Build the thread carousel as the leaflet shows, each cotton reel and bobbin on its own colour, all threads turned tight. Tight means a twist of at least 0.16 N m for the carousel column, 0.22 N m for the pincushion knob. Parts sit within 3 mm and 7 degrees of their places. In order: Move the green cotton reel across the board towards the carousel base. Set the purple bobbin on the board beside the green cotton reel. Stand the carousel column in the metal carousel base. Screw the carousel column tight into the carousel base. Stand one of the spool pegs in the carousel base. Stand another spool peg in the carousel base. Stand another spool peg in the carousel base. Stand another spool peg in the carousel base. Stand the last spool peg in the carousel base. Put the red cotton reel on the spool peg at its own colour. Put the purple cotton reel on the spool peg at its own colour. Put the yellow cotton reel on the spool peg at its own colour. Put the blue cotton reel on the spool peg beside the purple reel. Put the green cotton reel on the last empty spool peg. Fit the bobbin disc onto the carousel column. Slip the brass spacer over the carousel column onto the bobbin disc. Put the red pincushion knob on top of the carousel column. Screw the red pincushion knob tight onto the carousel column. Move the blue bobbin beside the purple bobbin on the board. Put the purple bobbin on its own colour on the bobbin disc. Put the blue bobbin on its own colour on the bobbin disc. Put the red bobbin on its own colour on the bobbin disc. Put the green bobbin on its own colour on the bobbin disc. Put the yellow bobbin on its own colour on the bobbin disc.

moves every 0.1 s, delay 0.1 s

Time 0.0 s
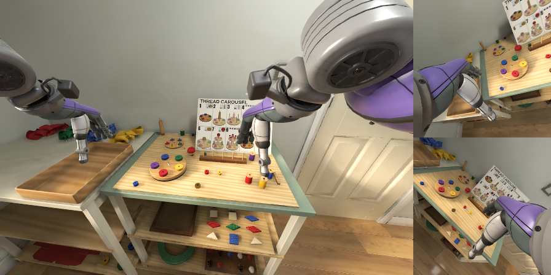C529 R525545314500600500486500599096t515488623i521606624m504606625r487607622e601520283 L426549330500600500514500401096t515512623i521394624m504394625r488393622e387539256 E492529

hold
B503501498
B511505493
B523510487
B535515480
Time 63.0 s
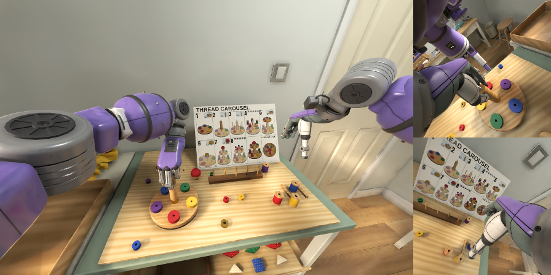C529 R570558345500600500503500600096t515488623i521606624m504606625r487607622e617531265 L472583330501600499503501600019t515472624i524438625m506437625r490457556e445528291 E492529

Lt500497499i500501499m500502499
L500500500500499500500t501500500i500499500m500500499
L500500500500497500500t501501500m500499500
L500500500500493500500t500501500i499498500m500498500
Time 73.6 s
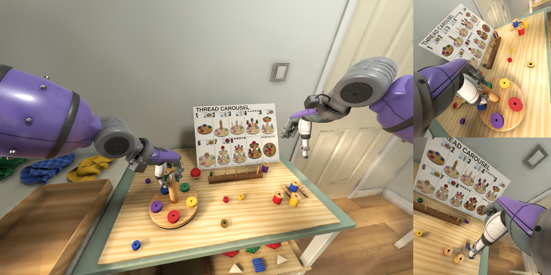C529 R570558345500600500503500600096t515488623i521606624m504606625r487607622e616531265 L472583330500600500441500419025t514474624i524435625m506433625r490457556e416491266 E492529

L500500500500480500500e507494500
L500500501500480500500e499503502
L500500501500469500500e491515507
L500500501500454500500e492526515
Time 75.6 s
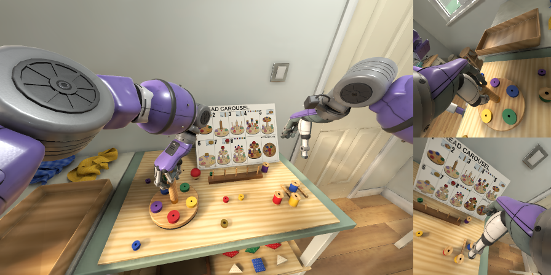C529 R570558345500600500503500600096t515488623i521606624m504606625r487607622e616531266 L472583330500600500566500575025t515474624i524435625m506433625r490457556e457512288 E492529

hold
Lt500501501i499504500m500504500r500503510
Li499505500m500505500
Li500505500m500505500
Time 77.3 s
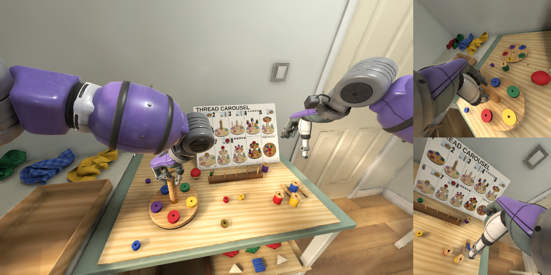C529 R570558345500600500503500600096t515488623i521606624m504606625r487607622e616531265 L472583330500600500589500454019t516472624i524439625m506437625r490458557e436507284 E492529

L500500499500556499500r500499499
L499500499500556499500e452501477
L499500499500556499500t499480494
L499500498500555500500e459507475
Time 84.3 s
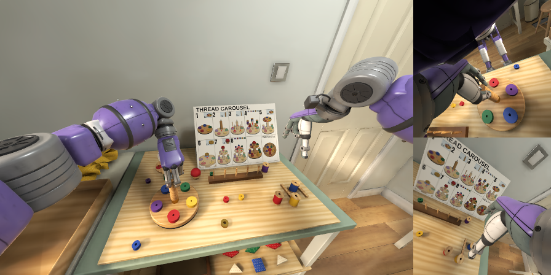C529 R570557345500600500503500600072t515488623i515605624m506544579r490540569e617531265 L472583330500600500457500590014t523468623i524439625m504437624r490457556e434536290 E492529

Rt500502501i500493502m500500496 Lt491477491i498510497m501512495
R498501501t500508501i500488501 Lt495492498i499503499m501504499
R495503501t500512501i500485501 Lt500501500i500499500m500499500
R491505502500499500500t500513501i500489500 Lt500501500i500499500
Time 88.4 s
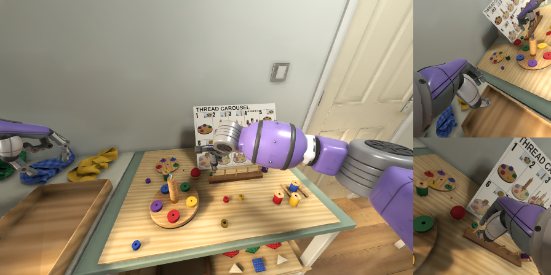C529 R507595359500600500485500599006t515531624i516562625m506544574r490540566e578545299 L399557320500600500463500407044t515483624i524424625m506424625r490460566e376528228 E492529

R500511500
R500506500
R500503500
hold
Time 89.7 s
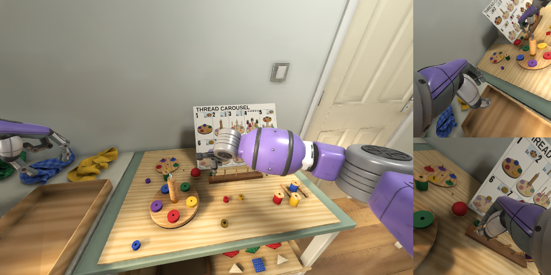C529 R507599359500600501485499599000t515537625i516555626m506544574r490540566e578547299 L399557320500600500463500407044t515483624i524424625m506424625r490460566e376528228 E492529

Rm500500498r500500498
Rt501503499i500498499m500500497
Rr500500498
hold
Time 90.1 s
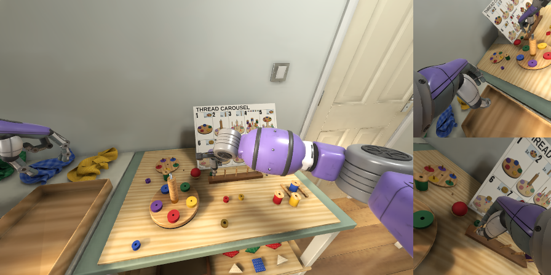C529 R507599359500600501485500599000t515537624i516555626m506544572r490540564e578547299 L399557320500600500463500407044t515483624i524424625m506424625r490460566e376528228 E492529

hold
hold
Rt500501500i500499500
Rt500499500i500501500
Rt500498500i500501500
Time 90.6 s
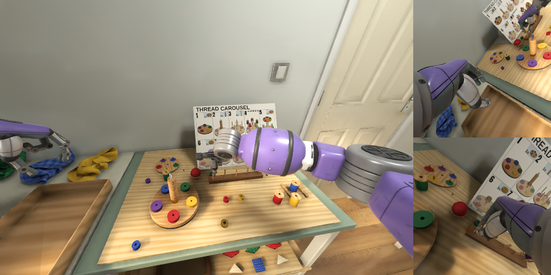C529 R507599359500600500485500599000t515537624i516556626m506544571r490540563e578547299 L399557320500600500463500407044t515483624i524424625m506424625r490460566e376528228 E492529

Rt500498500i500502500
Rt500497500i499503500
Rt500494500i499507500m500500501r500500501
Rt500495500i499507500m500500502r500500502
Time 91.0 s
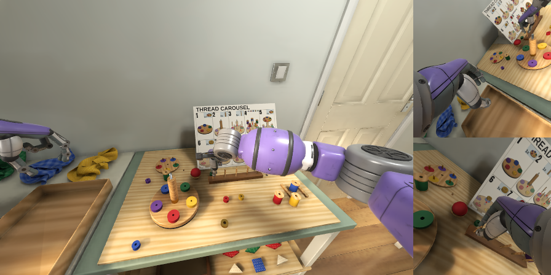C529 R507599359500600501485500599002t515534624i516558626m506544571r490540563e578547299 L399557320500600500463500407044t515483624i524424625m506424625r490460566e376528228 E492529

Rt500497500m500500502r500500503
Ri500502500m500500502
hold
hold
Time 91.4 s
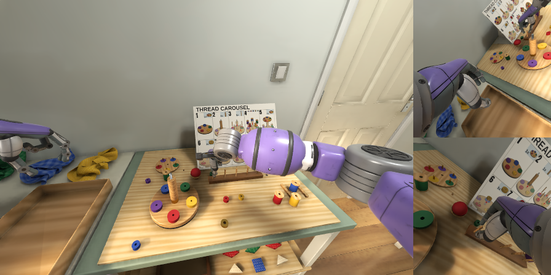C529 R507599359500600501485500599009t515530624i515563626m506544574r490540566e578547299 L399557320500600500463500407044t515483624i524424625m506424625r490460566e376528228 E492529

hold
hold
R500500499
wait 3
Rt500506500i501494500
hold
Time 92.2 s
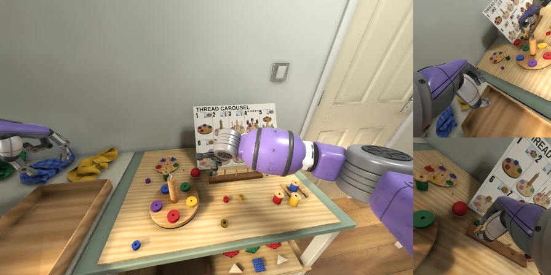C529 R507599358500600501485500599007t515531625i516562626m506544574r490540566e578547299 L399557320500600500463500407044t515483624i524424625m506424625r490460566e376528228 E492529

Rt500505500i500494500
Rt500505500i500494500
Rt500505500i501494500
Rt500505500i501494499
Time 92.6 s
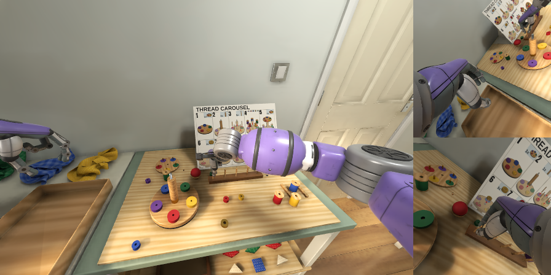C529 R507599358500600501485500599000t515537625i516556627m506544574r490540566e578547299 L399557320500600500463500407044t515483624i524424625m506424625r490460566e376528228 E492529

Rt500503499i501495498m500500499r500500499
Rm500500498r500500498
Rm500500497
Ri500497499r500500498
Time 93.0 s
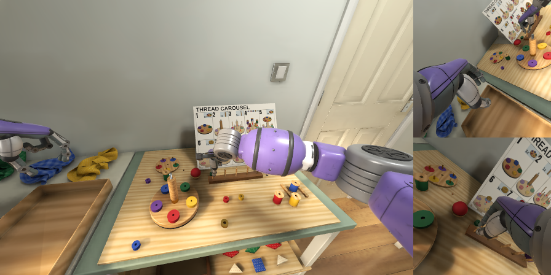C529 R507599358500600501485500599000t515537625i517554626m506544572r490540564e578547299 L399557320500600500463500407044t515483624i524424625m506424625r490460566e376528228 E492529

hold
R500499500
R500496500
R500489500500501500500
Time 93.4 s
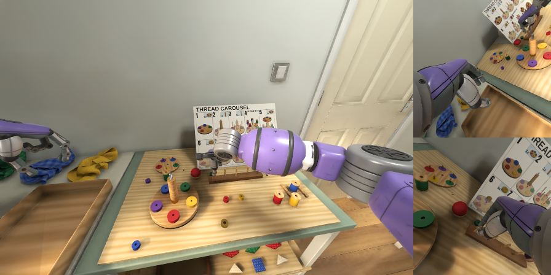C529 R507599358500600500485500599000t515537625i516555626m506544571r490540563e578546299 L399557320500600500463500407044t515483624i524424625m506424625r490460566e376528228 E492529

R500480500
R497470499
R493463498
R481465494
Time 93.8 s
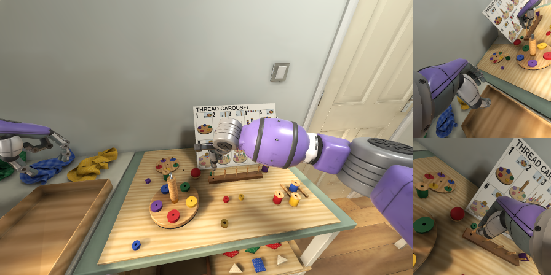C529 R506587358500600501486499599000t515537625i516555626m506544571r490540563e578541300 L399557320500600500463500407044t515483624i524424625m506424625r490460566e376528228 E492529

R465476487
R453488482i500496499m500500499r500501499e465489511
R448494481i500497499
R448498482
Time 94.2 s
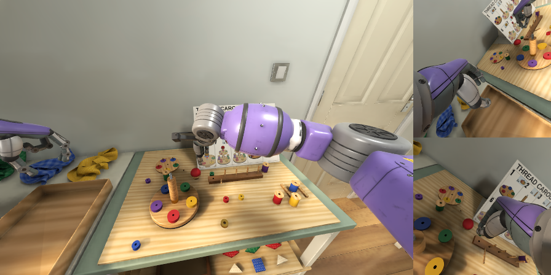C529 R488580351500600500486500599000t515539624i517552625m506544570r490541562e565537304 L399557320500600500463500407044t515483624i524424625m506424625r490460566e376528228 E492529

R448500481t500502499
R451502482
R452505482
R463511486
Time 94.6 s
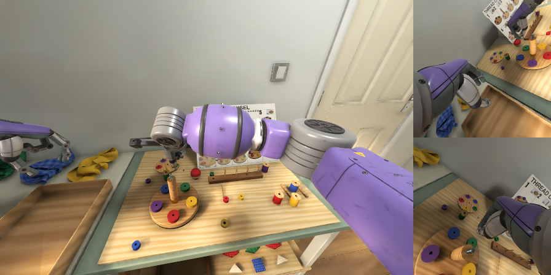C529 R467581344500600500486500599000t515539624i517551625m506544570r490541562e546536306 L399557320500600500463500407044t515483624i524424625m506424625r490460566e376528228 E492529

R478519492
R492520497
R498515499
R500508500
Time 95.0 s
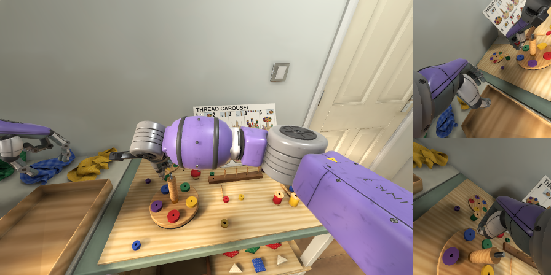C529 R461588342500600500486500599000t515539624i517551625m506544570r490541562e540540305 L399557320500600500463500407044t515483624i524424625m506424625r490460566e376528228 E492529

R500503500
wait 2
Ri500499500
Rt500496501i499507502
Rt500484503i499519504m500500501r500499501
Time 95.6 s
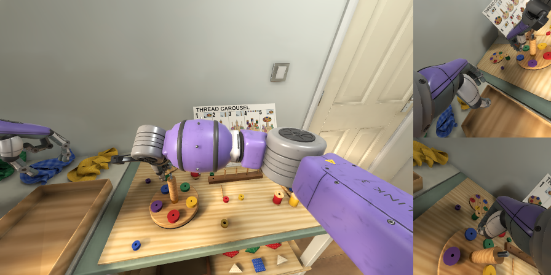C529 R461589342500600500486500599000t515539624i517552625m506544570r490541562e540540305 L399557320500600500463500407044t515483624i524424625m506424625r490460566e376528228 E492529

Rt500465503i498541501m500500503r500499502
Rt500460499i499543497m500500504r500499503
Rt500469497i500528496m500500502r500500503
Rt500481496i501514497m500500501
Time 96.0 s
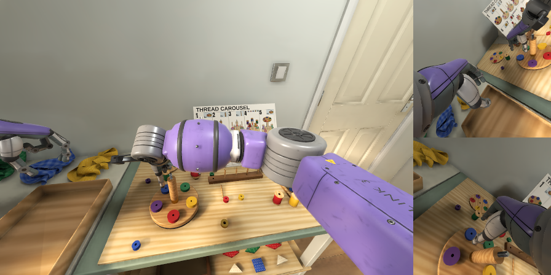C529 R461589342500600500486500599053t515501626i515594627m506544574r490540565e540540305 L399557320500600500463500407044t515483624i524424625m506424625r490460566e376528228 E492529

Ri500508498
Ri500506498
hold
Rt500502501i500497501
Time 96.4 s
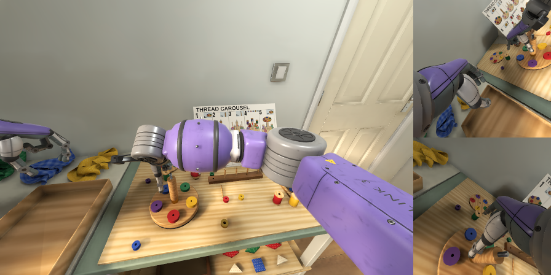C529 R461589342500600500486500599070t515488623i515604624m506544574r490540566e540540305 L399557320500600500463500407044t515483624i524424625m506424625r490460566e376528228 E492529

R500497501500502500500t500507501i500490501
R501493501500506500500t500512501i500488501
R503487503500511500500t500513501i500489496
R505483507500515500500i500490489
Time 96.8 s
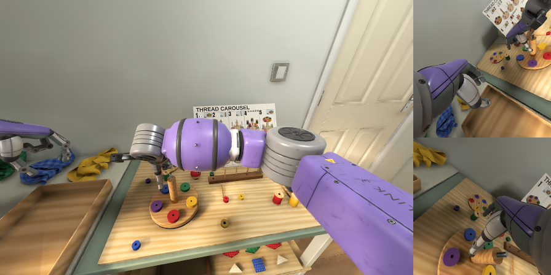C529 R462588342500600500490500599060t515494624i515594626m506544574r490540566e540540305 L399557320500600500463500407044t515483624i524424625m506424625r490460566e376528228 E492529

R511480513500518500500i501488483
R517479517500519500500t500501497i501490487
R523482519500518500500t500505492i501490493
R527486520500518500500t500510485i501490499
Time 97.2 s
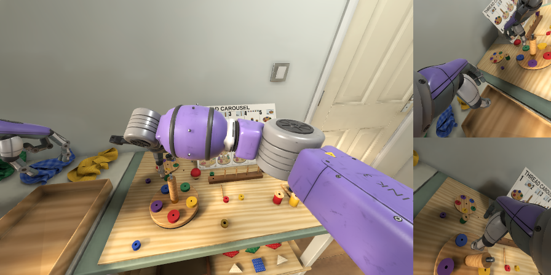C529 R467579348500600500518500598040t515505624i516576608m506544574r490540566e537534305 L399557320500600500463500407044t515483624i524424625m506424625r490460566e376528228 E492529

R530490518500518500500t500510484i501489500
R533493515500518500500t501510489i501495500
R535496511500518499500t501509496i500496500
R535499507500518499500t501510499i500498500
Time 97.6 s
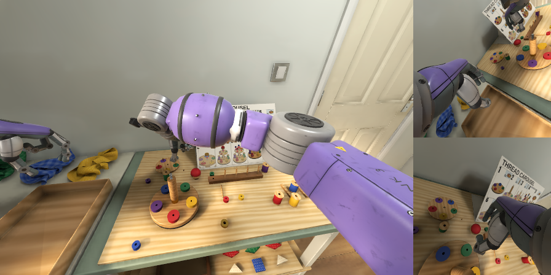C529 R481575355499600500543500590021t516518607i517566608m506544574r490540566e542532305 L399557320500600500463500407044t515483624i524424625m506424625r490460566e376528228 E492529

R535503502500518500500t501510500e519492500
R536506498500518500500t500501499i500496498e519485500
R536509493500518500500t501505497i502490495m500500498r500500498e521485499
R533513489499518499500t501501500i500501500m500500501r500499500e519489498
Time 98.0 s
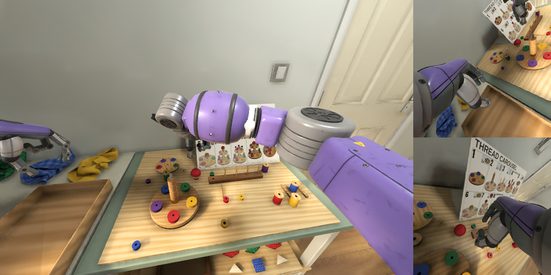C529 R495576355499600501565500576011t517527606i518562607m506544574r490540566e550528305 L399557320500600500463500407044t515483624i524424625m506424625r490460566e376528228 E492529

R530515486499518499500t500503501i499504502m500500501r500500501e515489498
R526519484500518500500t500501501r500500501e512491498 Le500500500
R523523483500518500500e509493499
R520526484499518500500e503494499 Le500501500
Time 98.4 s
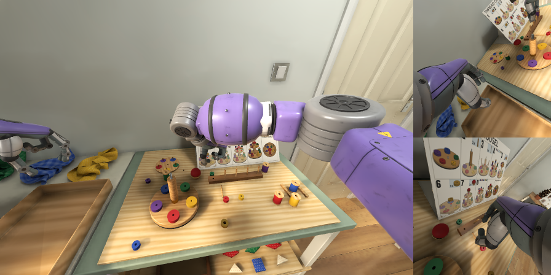C529 R508584349499600501583500556008t517530606i518564608m506544574r490540566e556524304 L399557320500600500463500407044t515483624i524424625m506424625r490460566e376528228 E492529

R516529485499518500500e499500501
R513532487499518500500e496509502
R509532491499518499500e493518503
R505531494500518499500e490521503
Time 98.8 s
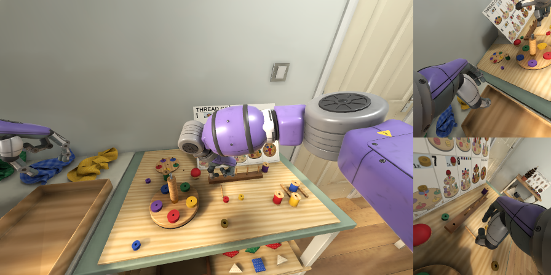C529 R514596343499600500595501533008t517531606i518564608m506544574r490540566e555527305 L399557320500600500463500407044t515483624i524424625m506424625r490460566e376529228 E492529

R502526497500518500500e488515502
R501521498500517500500e486508501
R500513500500513500500e487505501
R499507500500508500500e494505500
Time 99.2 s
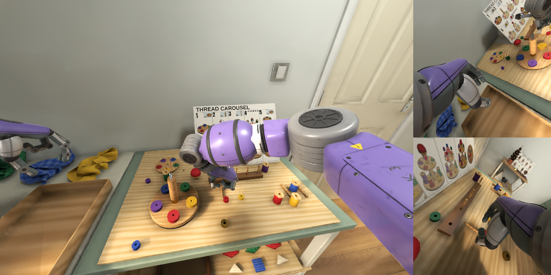C529 R515607342500600500600500508008t517531606i518564608m506544574r490540566e549532305 L399557320500600500463500407044t515483624i524424625m506424625r490460566e376529228 E492529

R500504500500504500500e498504500
R500501500
hold
hold
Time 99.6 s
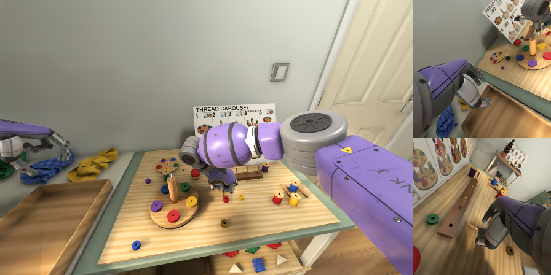C529 R515608342500600500600500502008t517531606i518564608m506544574r490540566e548533305 L399557320500600500463500407044t515483624i524424625m506424625r490460566e376529228 E492529

R500505500
R501510501500499500500
R501514501
R500514500500499500500
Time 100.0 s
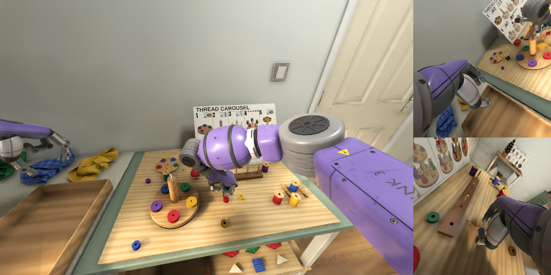C529 R515611342500600500600500503008t517531606i518564608m506544574r490540566e548535306 L399557320500600500463500407044t515483624i524424625m506424625r490460566e376529228 E492529

R500511500
R500506500
R500503500
hold
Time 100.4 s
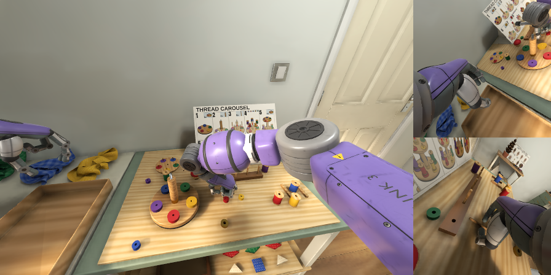C529 R515614342500600500600500503008t517530606i518564607m506544574r490540566e548537306 L399557320500600500463500407044t515483624i524424625m506424625r490460566e376529228 E492529

hold
Rt500505500i500496500
hold
Ri500496500
Ri500496501
Ri500496501
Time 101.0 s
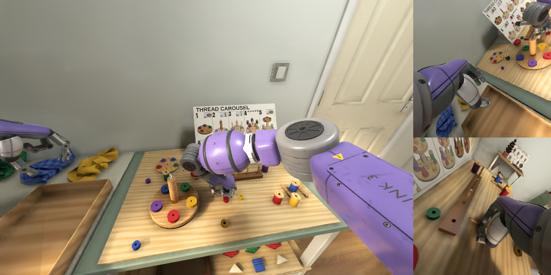C529 R515614342500600500600500503002t517535606i518560607m506544574r490540566e548537306 L399557320500600500463500407044t515483624i524424625m506424625r490460566e376529228 E492529

Rt500501500i500496501
Rt500502500i501495500
Rt500503500
Rt500503500i500496500
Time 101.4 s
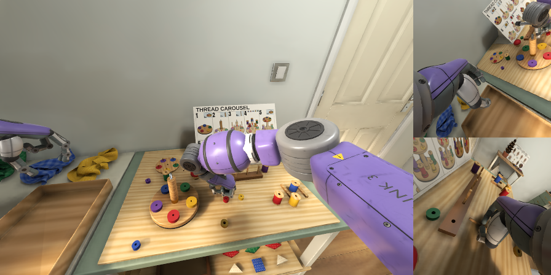C529 R516614342500600500600500503000t518537606i519555607m506544574r490540566e548537306 L399557320500600500463500407044t515483624i524424625m506424625r490460566e376529228 E492529

Rt500498500i499500500
Rt500500499i500498499m500500499r500500499
Rt501502498i501497498m500500497r500500497
R499500500t501503498
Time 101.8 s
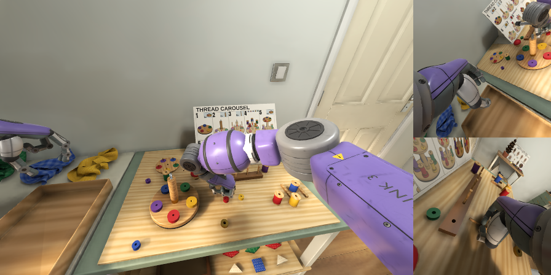C529 R516614342500600500600500503000t517537606i519554607m506544574r490540566e548537306 L399557320500600500463500407044t515483624i524424625m506424625r490460566e376529228 E492529

R499497500m500500497r500500497
R499494500t500503499m500500497r500500497
R500491500i500497499m500500497r500500497
R500489500m500500497r500500497
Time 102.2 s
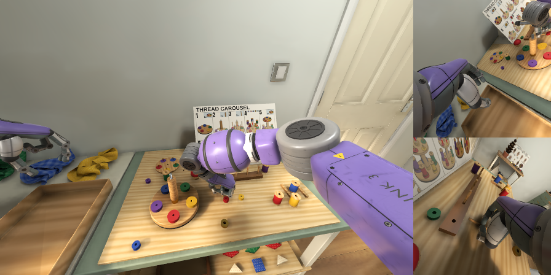C529 R515613342500600500600500503000t518537605i519554607m507544569r490540561e548536306 L399557320500600500463500407044t515483624i524424625m506424625r490460566e376529228 E492529

R500489500m500500497
R500489500m500500497r500501498
R500487500
R501489500
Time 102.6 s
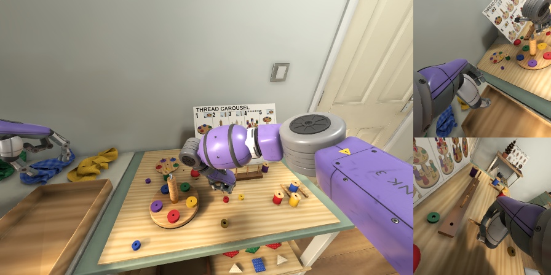C529 R515608342500600500600500503000t518537606i519553607m507544566r490541558e549533305 L399557320500600500463500407044t515483624i524424625m506424625r490460566e376529228 E492529

R501494500m500501499r500501499
hold
hold
hold
Lt500503501i499496501m500504498
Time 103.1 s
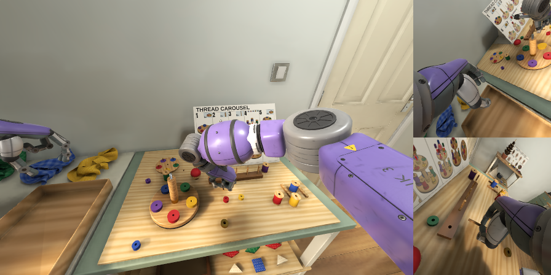C529 R515606342500600500600500503000t518537606i519553607m507545564r490542557e549532305 L399557320500600500463500407044t515483624i524424625m506424625r490460566e376529228 E492529

Lt500512502i497486502m499519487
Lt500521500i495477500m499527472
Lt500524498i494478498m500525459
Li494486497m501512466
